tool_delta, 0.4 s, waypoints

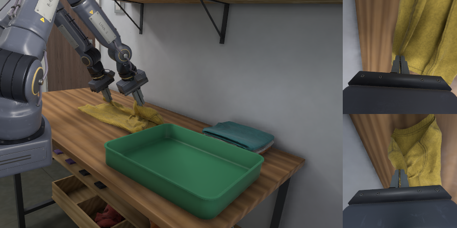R -100 292 1054, 33 88 35, -70 48 -53, 4. L -273 347 1263, 30 90 31, -54 43 -73, 2. Base. Camera 392, 3 30 95, 100 -8 0

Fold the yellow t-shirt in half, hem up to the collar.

R506541508503499517499 L499517501510501500498 B500500500
